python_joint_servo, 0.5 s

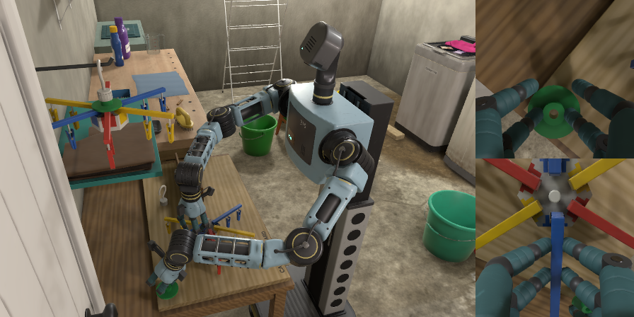R joints 77 -5 -85 58 76 -88 -57, 499 78 914, 1 0 -100, -50 87 0, 5, tips 19 -8 131, 19 13 131, -19 12 131, -19 -10 131. L joints 49 34 -47 69 -115 71 -121, 615 211 858, 26 -32 -91, -77 -63 0, 33, tips 19 25 131, 19 -24 131, -19 -20 133, -19 18 133. Torso joints 721. Base. Camera 612 944 1750, -24 -80 -54, -96 28 1
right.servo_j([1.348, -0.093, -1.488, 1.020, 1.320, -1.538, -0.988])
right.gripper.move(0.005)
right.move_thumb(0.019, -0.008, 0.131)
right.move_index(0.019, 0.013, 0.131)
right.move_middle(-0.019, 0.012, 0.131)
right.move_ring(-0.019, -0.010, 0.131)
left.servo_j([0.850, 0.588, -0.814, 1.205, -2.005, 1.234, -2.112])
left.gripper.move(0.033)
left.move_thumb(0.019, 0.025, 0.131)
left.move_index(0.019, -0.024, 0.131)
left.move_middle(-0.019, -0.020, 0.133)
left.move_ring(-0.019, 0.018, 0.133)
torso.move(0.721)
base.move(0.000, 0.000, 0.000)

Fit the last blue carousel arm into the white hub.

right.servo_j([1.342, -0.092, -1.484, 1.006, 1.324, -1.530, -1.030])
right.gripper.move(0.000)
right.move_thumb(0.018, 0.011, 0.121)
right.move_index(0.019, -0.018, 0.113)
right.move_middle(-0.019, -0.018, 0.112)
right.move_ring(-0.019, 0.018, 0.114)
left.move_index(0.019, -0.025, 0.131)
left.move_middle(-0.019, -0.012, 0.131)
left.move_ring(-0.019, 0.009, 0.130)
